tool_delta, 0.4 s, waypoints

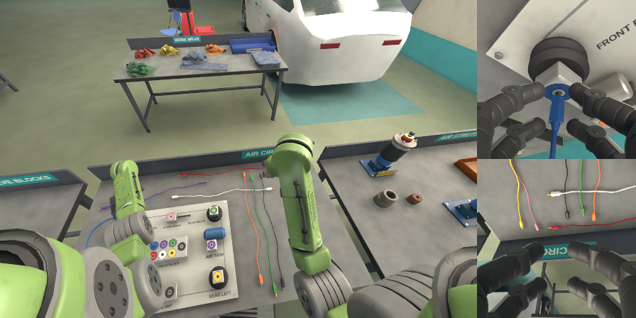R 139 506 355, 9 88 46, -100 8 4, 19, tips 18 -18 147, 18 18 147, -18 17 147, -18 -17 147. L -526 778 288, -31 86 -41, 80 0 -60, 20, tips 18 18 147, 18 -18 147, -18 -18 147, -18 18 146. Base. Camera 890, 0 78 63, 100 0 0

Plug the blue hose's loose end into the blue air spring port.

R500500500500500500501t500500500i500500500m500500500r500500500 L498500501500500500501t500500500i500499500m500509498r500491498 B500500500
